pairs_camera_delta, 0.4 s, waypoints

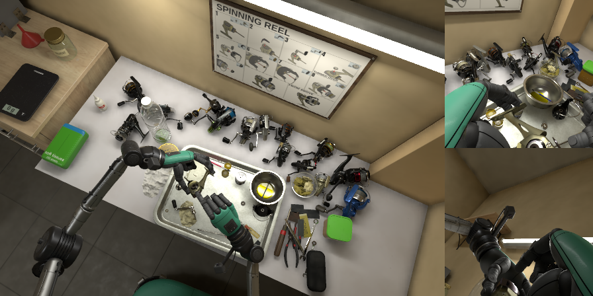R -64 148 850, -64 -62 45, -15 -47 -87, 21, tips 15 22 124, 15 72 125, 6 44 74, -10 40 66, -21 39 60. L -73 100 890, 47 76 44, -72 62 -30, 81, tips 15 0 124, 23 -96 125, 6 -97 125, -10 -43 56, -22 -42 51. Base. Camera 1039, 0 -36 -93

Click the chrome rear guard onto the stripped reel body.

R: position x=-5 y=-4 z=+6 rotation rx=-5.2 ry=-1.4 rz=+2.2 grip=-8 thumb thumb_x=+0 thumb_y=+5 thumb_z=+0 index index_x=+0 index_y=-5 index_z=+0 middle middle_x=+0 middle_y=+0 middle_z=+0 ring ring_x=+0 ring_y=+0 ring_z=-1 little little_x=+0 little_y=+0 little_z=-1 | L: position x=+0 y=+0 z=-1 rotation rx=-0.1 ry=+0.2 rz=-0.1 grip=-15 thumb thumb_x=+3 thumb_y=-37 thumb_z=-3 index index_x=-1 index_y=+22 index_z=+1 middle middle_x=+0 middle_y=+18 middle_z=-1 ring ring_x=+0 ring_y=+0 ring_z=+0 little little_x=+1 little_y=+1 little_z=+1 | base forward=+0 left=+0 turn_left=+0.0
